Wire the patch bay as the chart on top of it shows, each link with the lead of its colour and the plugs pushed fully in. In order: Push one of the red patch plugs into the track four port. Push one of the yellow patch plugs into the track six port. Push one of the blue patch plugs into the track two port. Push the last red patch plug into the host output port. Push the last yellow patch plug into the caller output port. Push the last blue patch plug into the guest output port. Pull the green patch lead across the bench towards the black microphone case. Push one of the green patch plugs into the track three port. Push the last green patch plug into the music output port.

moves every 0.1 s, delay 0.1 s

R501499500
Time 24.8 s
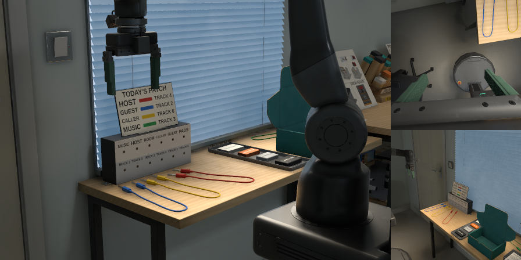C514 R468552559500600500574500567110e547460524

B500498500
R501500500 B501492500
B503484500
B505477500
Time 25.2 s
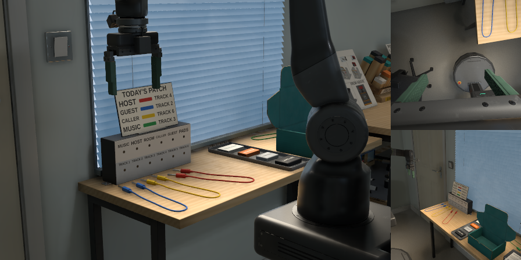C514 R469552560500600500574500567110e548460525

B506470500
B506463500
B507456500
B509450500
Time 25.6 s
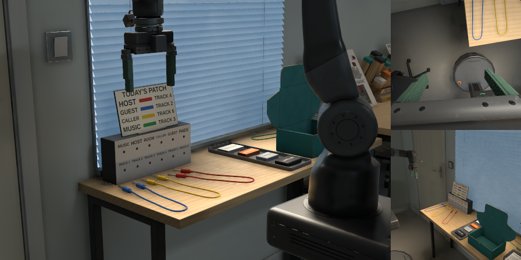C514 R479552574500600500574500567110e559460539

B510445500
B510441501
B511438501
B512435500
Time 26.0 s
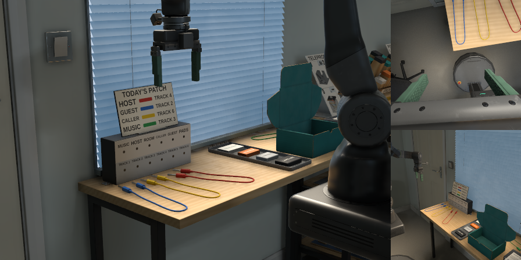C514 R493552592500600500574500567110e570460555

B512433500
B512431500
B512431500
B512431500
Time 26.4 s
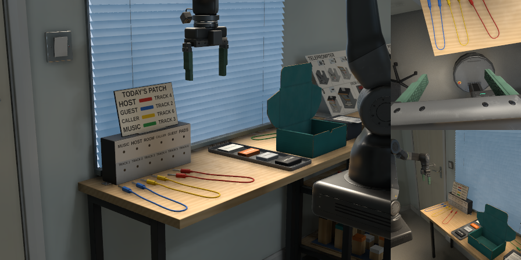C514 R514552619500600500574500567110e593460585

B512433500
B512435500
B511439501
B510443501
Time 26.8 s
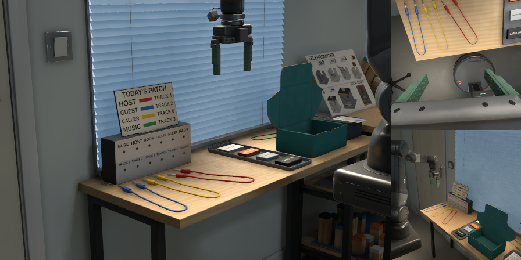C514 R532552642500600500574500567110e611460608

B509447500
B508452500
B507458500
B507464500
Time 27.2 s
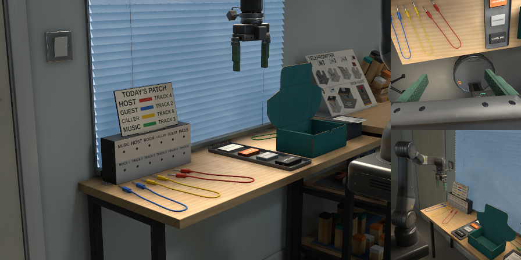C514 R544552658500600500574500567110e622460621

B505471500
B504479500
B502487500
B501494500
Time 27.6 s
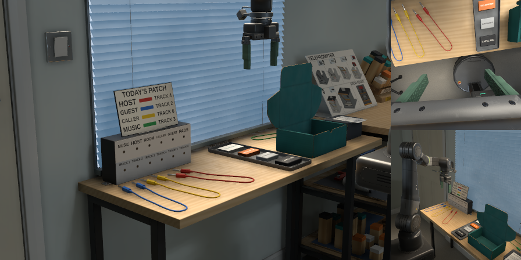C514 R552552668500600500574500567110e631460633

hold
hold
hold
hold
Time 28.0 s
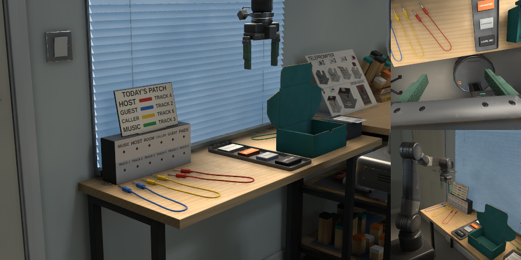C514 R552552668500600500574500567110e631460633

R496506500501499501460
R489514500502497502460
R479526500503495503460
R471536500504493504500
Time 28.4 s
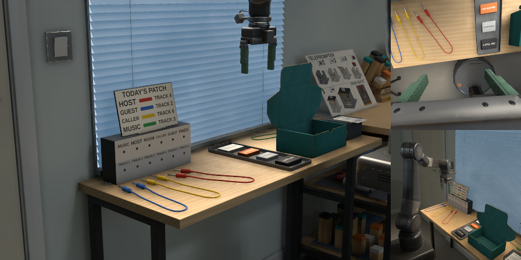C514 R546558668498600503571500570098e625461634

R465544500505491506460
R463546499505491507460
R462546499505491507472
R462546499505490507500
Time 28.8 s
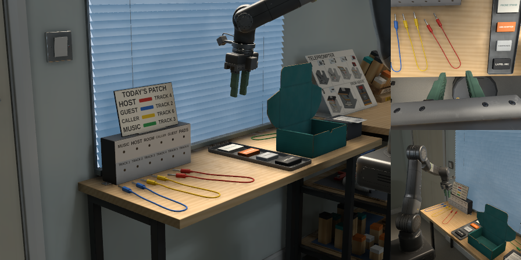C514 R532576668490599508562500578030e613466635

R462546500505490507500
R462546499504491508500
R461546499504491508500
R462546499504490508500
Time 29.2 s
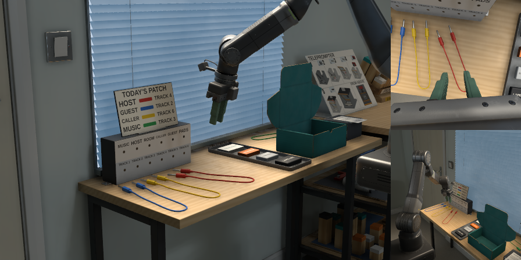C514 R515597668479597513551500586030e594477636

R464544499503491508500
R468539499503492507500
R476528499502494506500
R485517499501496504500
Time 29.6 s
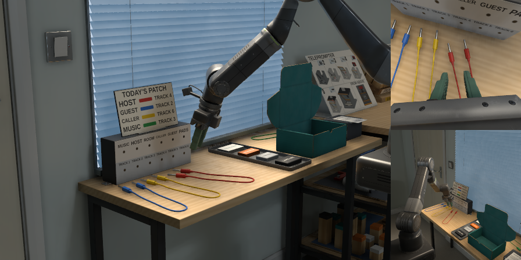C514 R499617667467593514538500592030e576493637

R493506500
hold
hold
hold
hold
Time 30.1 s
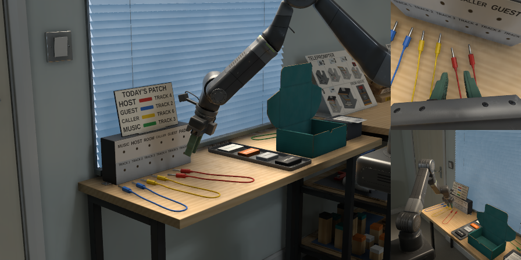C514 R497618667466593514537500593030e574495637

hold
R502498500
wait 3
R499505500500499501500
R496513501500497501500
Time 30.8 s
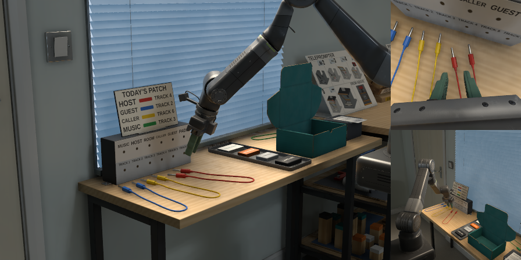C514 R497619667465593514536500593030e574495637

R492524502500494500500
R488532503500493500500
R489533503500495500500
R491527503
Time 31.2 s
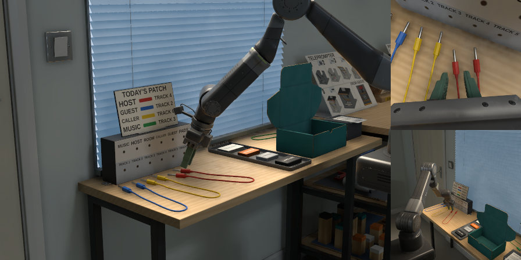C514 R492631668464593511529500596030e568503639

R494517502
R496510501
R499504501
hold
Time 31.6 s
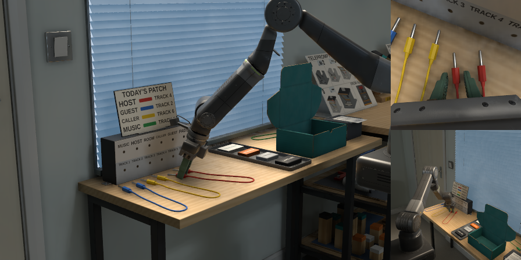C514 R490638669464593510528500596030e563511640

R501499500
R501499500500500500470
R501499500
hold
hold
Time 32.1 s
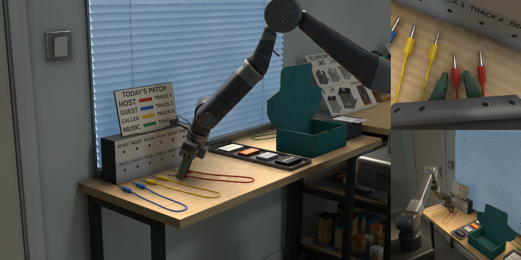C514 R490638669464593510528500596030e563511640

hold
hold
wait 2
R502492500500502500500
R502485500500506500500
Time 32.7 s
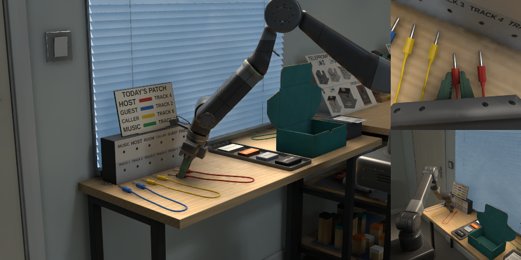C514 R490638669464593511528500596013e563511640

R501480502500515500500
R499481505500524500500
R495485509500526501500
R491490511501524501500
